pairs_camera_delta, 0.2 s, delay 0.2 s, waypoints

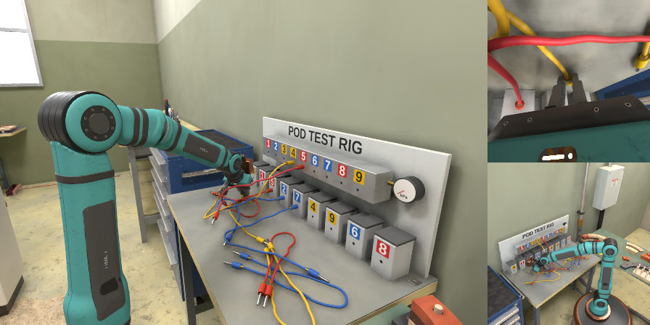R 4 132 1185, 29 61 74, -89 -11 43, 14. Camera 479, -2 -96 -28

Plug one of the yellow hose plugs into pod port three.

position x=-13 y=-39 z=+26 rotation rx=+0.7 ry=+13.5 rz=+3.8 grip=-14
